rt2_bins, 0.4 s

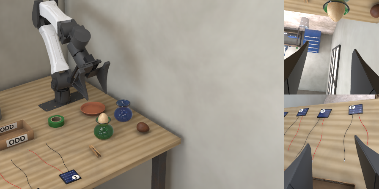R 273 -341 121, 87 32 -37, 32 -95 -7, 75. L 341 270 161, 78 -1 -62, 5 100 4, 75. Camera 1570 -593 962, -66 58 -47, 66 75 1

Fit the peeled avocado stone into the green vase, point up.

0 128 128 128 128 128 128 0 106 130 120 125 165 131 1
